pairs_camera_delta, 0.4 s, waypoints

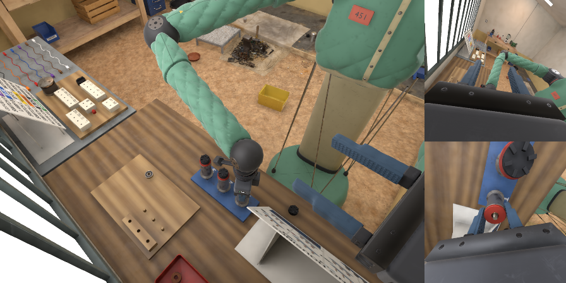R 101 164 847, 5 61 79, 21 -78 59, 41. L 125 29 288, -65 -52 56, 70 -70 16, 60. Base. Camera 888, -5 -61 -79

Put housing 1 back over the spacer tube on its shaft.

R: position x=+1 y=+2 z=+2 rotation rx=+0.1 ry=+0.0 rz=+0.2 grip=+16 | L: position x=+0 y=+0 z=+0 | base forward=+0 left=+0 turn_left=+0.0
